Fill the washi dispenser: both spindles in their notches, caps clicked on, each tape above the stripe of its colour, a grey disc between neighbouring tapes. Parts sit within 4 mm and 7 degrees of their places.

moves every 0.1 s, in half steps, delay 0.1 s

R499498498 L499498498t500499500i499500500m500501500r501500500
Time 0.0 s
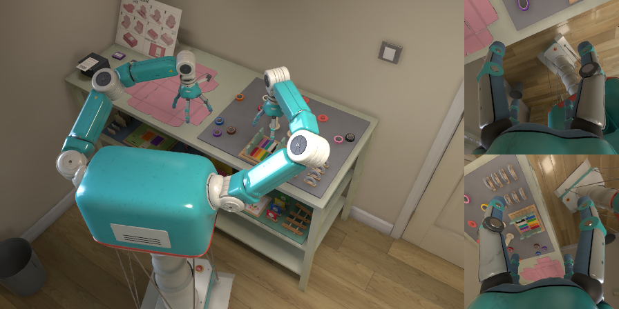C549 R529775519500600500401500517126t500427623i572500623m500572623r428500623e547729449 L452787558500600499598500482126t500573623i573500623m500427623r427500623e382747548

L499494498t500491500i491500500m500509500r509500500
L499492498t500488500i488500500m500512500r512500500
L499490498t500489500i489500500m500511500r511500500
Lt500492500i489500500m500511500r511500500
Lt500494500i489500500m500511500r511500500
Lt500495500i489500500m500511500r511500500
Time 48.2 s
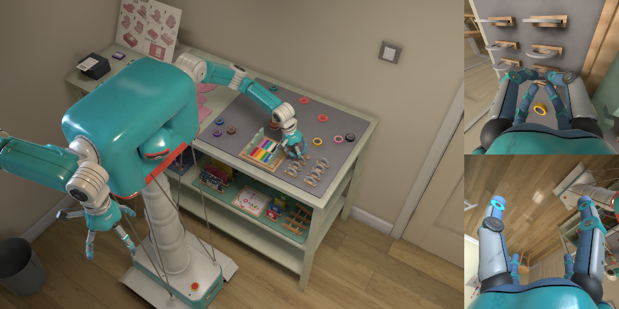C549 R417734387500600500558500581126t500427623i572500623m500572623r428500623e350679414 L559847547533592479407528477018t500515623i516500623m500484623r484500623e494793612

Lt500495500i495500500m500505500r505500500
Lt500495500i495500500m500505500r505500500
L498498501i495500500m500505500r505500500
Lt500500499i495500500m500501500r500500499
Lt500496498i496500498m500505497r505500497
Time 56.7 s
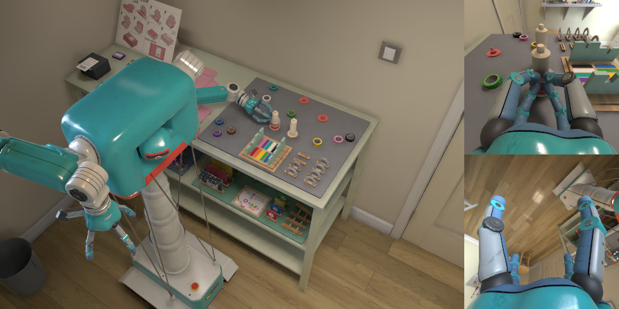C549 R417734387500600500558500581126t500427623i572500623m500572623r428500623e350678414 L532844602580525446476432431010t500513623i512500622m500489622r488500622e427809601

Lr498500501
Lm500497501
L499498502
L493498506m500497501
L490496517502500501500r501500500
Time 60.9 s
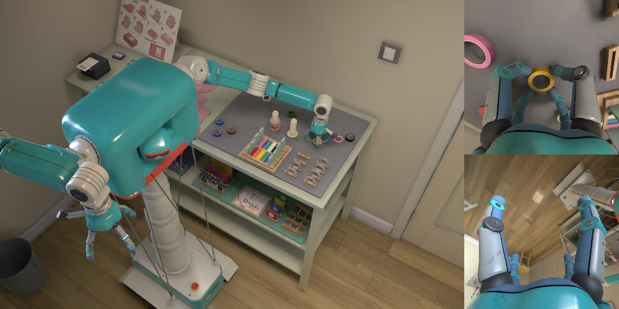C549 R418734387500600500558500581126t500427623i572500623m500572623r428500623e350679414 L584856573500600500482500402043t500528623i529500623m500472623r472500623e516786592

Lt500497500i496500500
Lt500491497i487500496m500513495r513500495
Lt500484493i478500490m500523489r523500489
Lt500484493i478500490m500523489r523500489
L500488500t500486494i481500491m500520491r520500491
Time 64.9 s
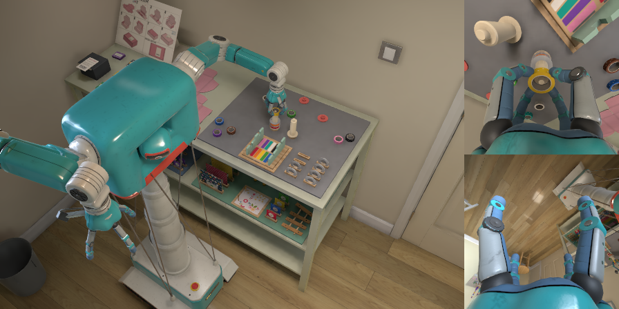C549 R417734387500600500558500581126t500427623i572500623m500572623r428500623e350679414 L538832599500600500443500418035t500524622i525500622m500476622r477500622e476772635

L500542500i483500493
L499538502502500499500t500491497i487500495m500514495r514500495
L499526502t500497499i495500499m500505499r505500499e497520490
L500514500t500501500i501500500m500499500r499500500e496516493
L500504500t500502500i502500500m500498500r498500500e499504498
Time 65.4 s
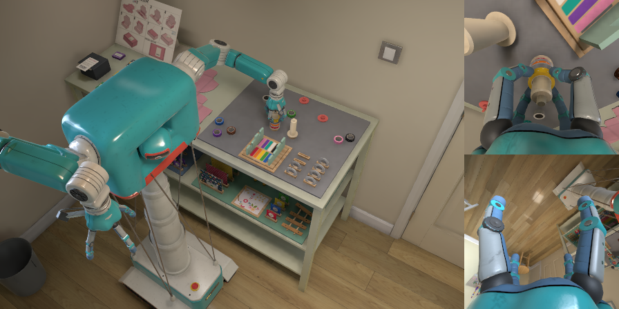C549 R417734387500600500558500581126t500427623i572500623m500572623r428500623e350679414 L538842599499600501443500418035t500525623i525500623m500476623r476500623e476777633

Lt500503500i503500500m500497500r497500500
Lt500504500i503500500m500497500r497500500
Lt500503500m500497500r496500500
Lt500502500i502500500m500497500r496500500
L500492500t500501500i502500500m500497500
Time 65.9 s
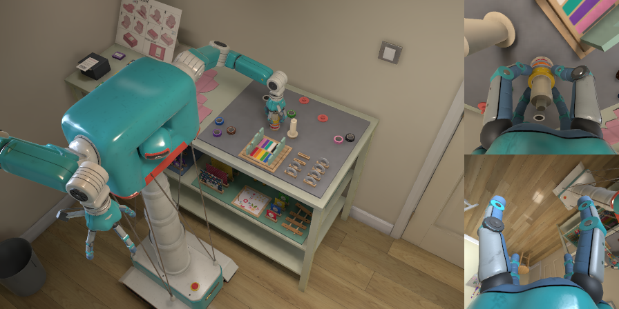C549 R417734387500600500558500581126t500427623i572500623m500572623r428500623e350678414 L538843599500600501443500418044t500529623i529500623m500472623r472500623e476778633

L500478500t500501500
L499458498t500501500r499500500
L498436494498502499500
L501428483496508495500t500495500i495500500m500505500r505500500
L506440463495516491500t500495500e509488502
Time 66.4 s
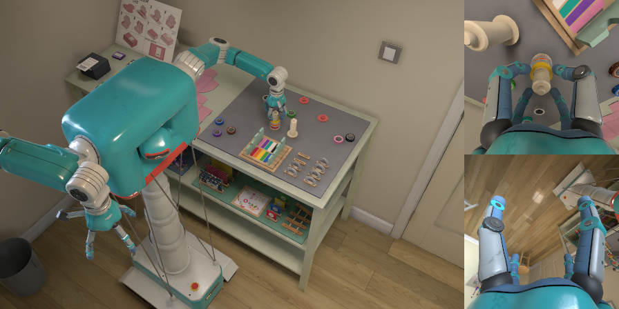C549 R417734387500600500558500581126t500427623i572500623m500572623r428500623e350678414 L538835598500600500442500418048t500531623i531500623m500469623r469500623e476774635

L513462442493522490500t500495500r505500500
L517482427492528486500t500497499i496500499m500504499r504500499
L521496419491532484500t500489496i485500494m500515494r516500494
L524506416493532481500t500498499i497500499m500503499r503500499
L525514412495532481500t500493498i490500496m500510496r511500496
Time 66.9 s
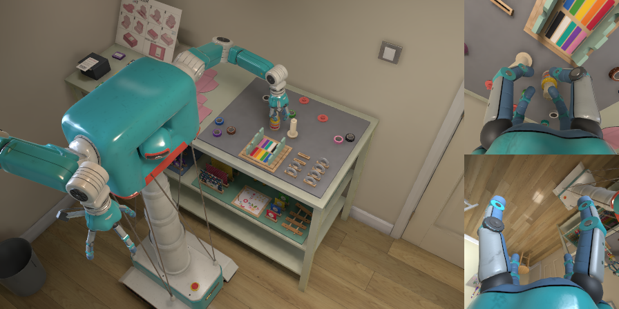C549 R417734387500600500558500581126t500427623i572500623m500572623r428500623e350678414 L542827582511599493426503433032t500523622i523500622m500477622r478500622e481773633

L525520410495532481500t500505502i507500503m500494503r493500503e535536463
L525526410495532483500i506500503e534542457
L522530409497532482500m500493503e535542453
L520534409499532482500e532540452
L515536413501532481500e526540451
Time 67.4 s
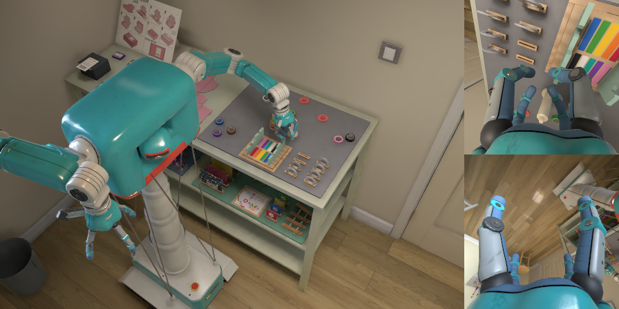C549 R417734387500600500558500581126t500427623i572500623m500572623r428500623e350678414 L549833558524596484411515457033t500524622i523500623m500477623r477500623e491782623

L508534423501528483500
L503524445501518487500
L501514466500512494500
L499506488
L499500498
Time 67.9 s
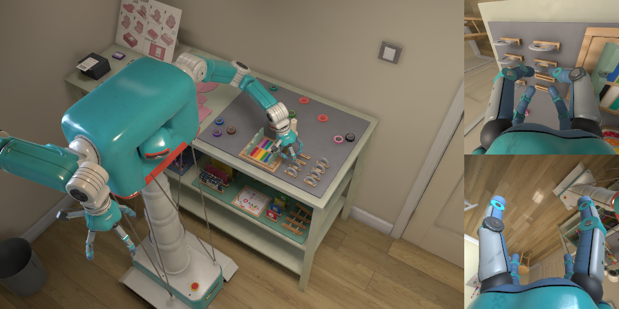C549 R417734387500600500558500581126t500427623i572500623m500572623r428500623e350678414 L552841540532592479406527478035t500524623i524500623m500476623r476500623e497790612

hold
hold
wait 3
L500500500t500498500i498500500m500502500r502500500
L500504500t500497499i494500498m500505498r506500498
L502510499499500498500t500498500i497500500m500503500r503500500
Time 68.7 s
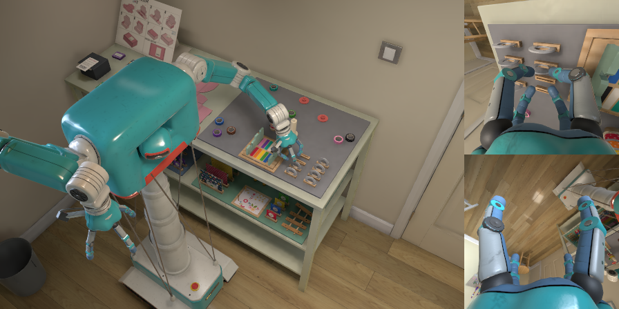C549 R417734387500600500558500581126t500427623i572500623m500572623r428500623e350678414 L552842539532592478406527478034t500523623i524500623m500476623r476500623e497790612

L504514499t500497500i496500500m500504500r504500500
L505516496t500497501i497500501r503500501
L505514496t500493501i496500501m500507501r504500501
L505512496t500496500i495500500m500504500r505500500
L503512497t500495500i494500500m500505500r505500500
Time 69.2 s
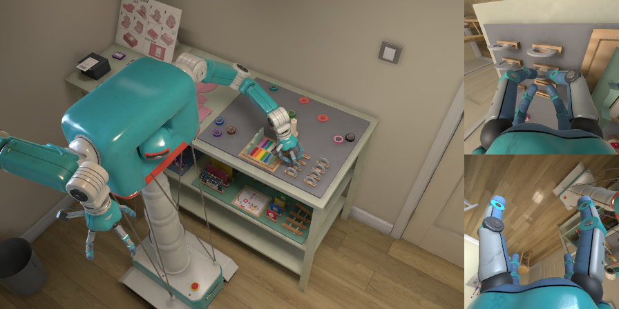C549 R418734387500600500558500581126t500427623i572500623m500572623r428500623e350678414 L553846539532592478406528478022t500517623i518500624m500482623r482500624e497792611

L501510498t500495500i494500500m500505500r506500500
L502506499i494500500m500505500r505500500
Lt500495500i494500500m500505500r506500500
Lt500495500i494500500m500506500r506500500
Lt500495500i494500500m500505500r506500500
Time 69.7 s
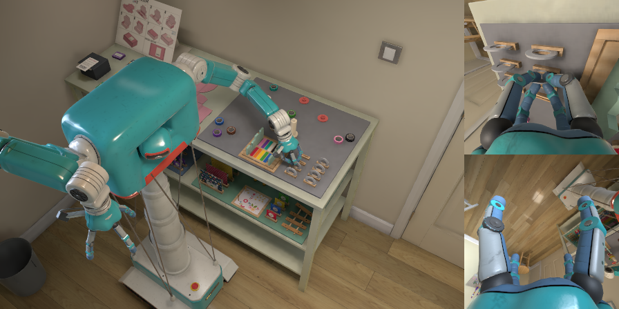C549 R418734387500600500558500581126t500427623i572500623m500572623r428500623e350678414 L554848538533592478407528478009t500511623i510500624m500489623r489500624e497793610

Lt500499499i497500498m500502499r503500498
Lt500495496i491500494m500508495r509500494
L500492500t500491494i485500490m500514491r515500490
L500482500t500489493i482500488m500517489r517500489
L501466504498498501500t500490494i483500489m500515490r516500490
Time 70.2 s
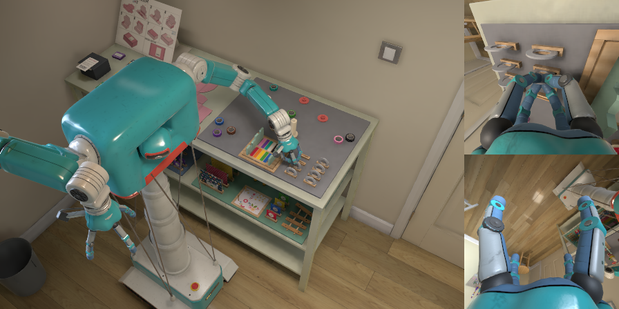C549 R418734387500600500558500581126t500427623i572500623m500572623r428500623e350678414 L554848538532592478406528478004t500509622i508500623m500491623r492500623e497793610

L503456510494494502500i484500490m500515491e499490513
L503450520486490502500
L505450532480486502500
L508450543474480503500
L505456548470478504500
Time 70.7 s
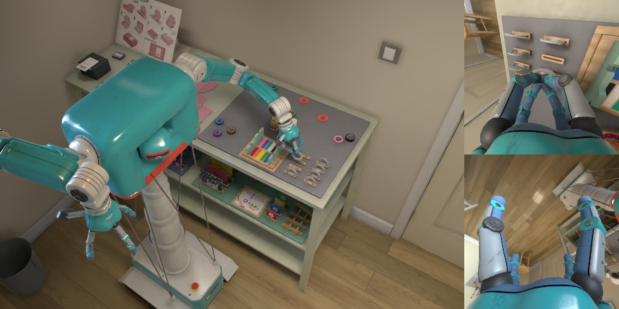C549 R418734387500600500558500581126t500427623i572500623m500572623r428500623e350678414 L555837542533590472408524469003t500508622i508500623m500492622r492500622e495789615

L502460553470478504500e447490542
L501464556471476506500
L499470554471476506500
L496474553471476506500
L492478554471476506500
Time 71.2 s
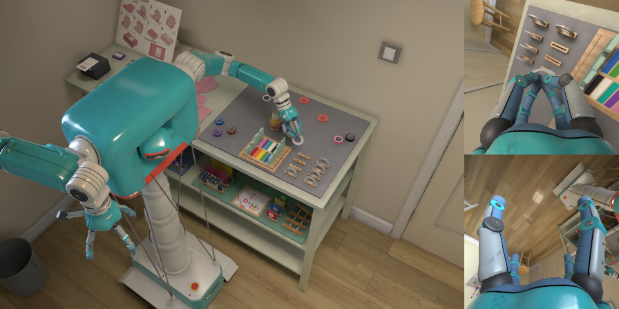C549 R417734387500600500558500581126t500427623i572500623m500572623r428500623e350678414 L556826557538581455418506443003t500508622i508500623m500492622r492500622e482786626

L492480554471476506500
L490484553472474504500
L489486551472474504500
L487490551472474504500
L485492550472474504500
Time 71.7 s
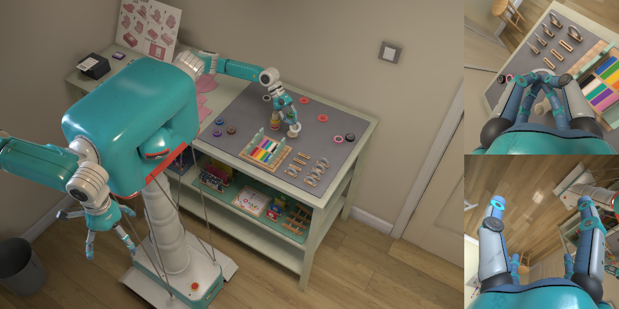C549 R417734387500600500558500581126t500427623i572500623m500572623r428500623e350678414 L554821571546569444434485426003t500508622i508500623m500492622r492500622e465787630

L484494546472474504500
L486494546471474502500
L485496544471474500500
L482498540471474500500
L481500536471476500500e444528470
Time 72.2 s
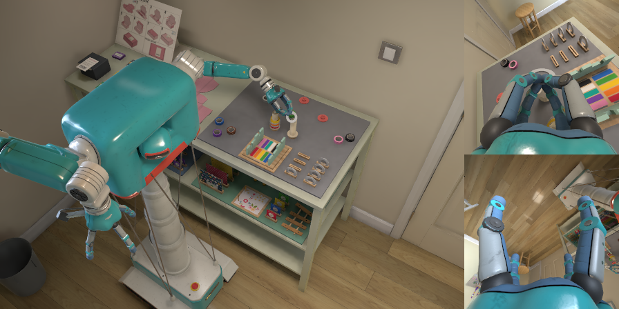C549 R417734387500600500558500581126t500427623i572500623m500572623r428500623e350678414 L550820583560554440454463420003t500508622i508500623m500492622r492500622e448791628

L481502535470476498500
L481504535470476498500
L480504533470476496500
L480504526470478496500
L481504522472480495500
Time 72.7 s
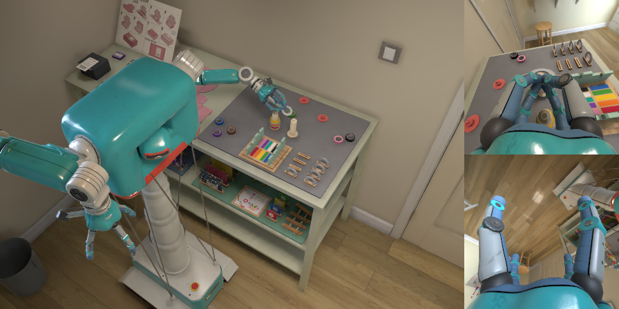C549 R417734387500600500558500581126t500427623i572500623m500572623r428500623e350678414 L545821593574536443470441425003t500508622i508500623m500492622r492500622e434798619

L486504516478486496500
L493502510487492497500
L497500503494496500500
hold
hold
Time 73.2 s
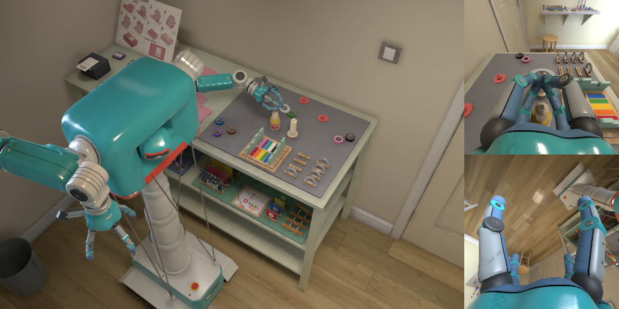C549 R417734387500600500558500581126t500427623i572500623m500572623r428500623e350678414 L542821596580526446476432431003t500508622i508500623m500492622r492500622e429803612

hold
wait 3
L491506507
L483516513
L474524518
L472530520
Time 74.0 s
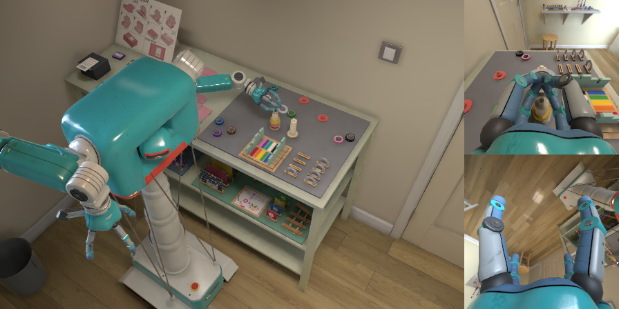C549 R417734387500600500558500581126t500427623i572500623m500572623r428500623e350678414 L540824597580526446476432431003t500508622i508500623m500492622r492500622e427803610

L476532517
L482526511
L488520508
L491516507t500491495i484501490r515501491
L495512504
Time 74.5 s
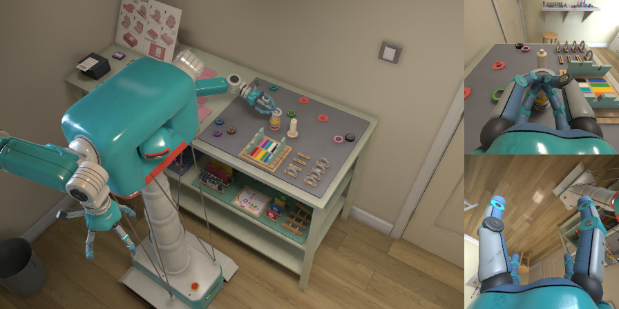C549 R417734387500600500558500581126t500427623i572500623m500572623r428500623e350678414 L534831601580526446476431431003t500508622i508500623m500492622r492500622e425804607

L497510503
L499508502
L499506502t500493496i488501493m500511494r511501494
L498506501t500498499i496500498m500504498r504500498
L498506501t500501500i501500500m500499500r499500500
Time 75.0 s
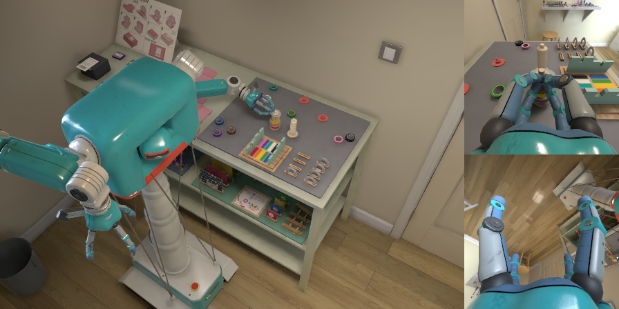C549 R417734387500600500558500581126t500427623i572500623m500572623r428500623e350678414 L533834602580526446476432431003t500508622i508500623m500492622r492500623e425805606

L496506501t500502500i502500500m500498500r498500500
L495508504t500502500i502500500m500498500r498500500
L493512504
L495516504i500500499m500499499r499500499
L498518501
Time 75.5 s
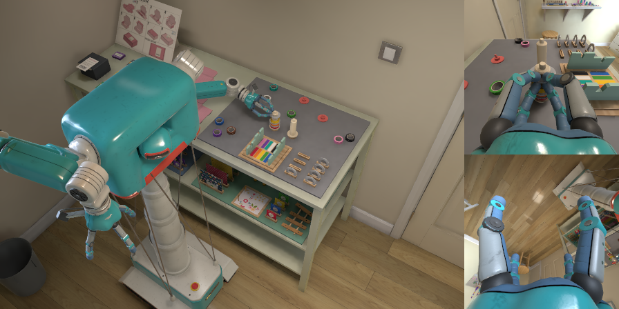C549 R417734387500600500558500581126t500427623i572500623m500572623r428500623e350678414 L532837602580526446476431431009t500511623i511500623m500489623r489500623e425806605

L500516500
hold
hold
L500498500
hold
L498498501
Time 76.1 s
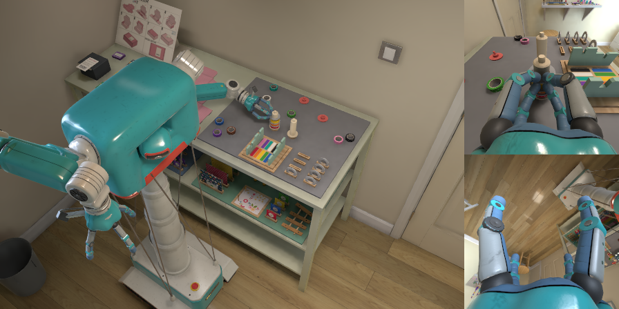C549 R417734387500600500558500581126t500427623i572500623m500572623r428500623e350678414 L532840602580526446476432431009t500511623i511500623m500488622r489500622e426807603

L495498504
L490498509
L486498518503502503500
L485500527508504506500t500504500i505500501m500496501r496500501
L495502535514506513500t500514500i514500500m500487501r487500501
